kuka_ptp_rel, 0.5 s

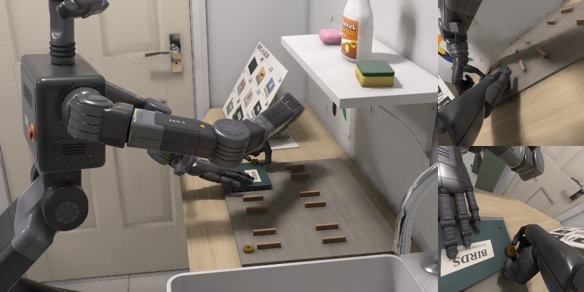R joints 80 23 -73 58 108 -86 -85, 546 -97 805, 0 0 -100, -45 89 0, 18, tips 17 24 107, 17 70 107, 6 43 74, -10 40 66, -21 39 59. L joints 65 -7 -94 100 9 -97 89, 384 -179 769, 21 -5 -98, -95 20 -22, 30, tips 56 -104 74, 26 -144 97, 4 -153 102, -18 -145 98, -40 -123 85. Torso joints 216. Base. Camera -217 -1504 1560, 38 83 -40, 90 -43 -3

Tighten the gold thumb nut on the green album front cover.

R: PTP_REL {A1 2.03, A2 -6.98, A3 -1.20, A4 -10.77, A5 -1.76, A6 -10.76, A7 -18.15}
R: GRIP(18.4)
L: PTP_REL {A1 0.00, A2 -0.05, A3 -0.01, A4 -0.03, A5 0.00, A6 -0.02, A7 0.00}
L: GRIP(14.5)
L: SET_middle({middle_x -0.6, middle_y 0.0, middle_z 1.0})
L: SET_ring({ring_x 0.0, ring_y -0.6, ring_z -1.8})
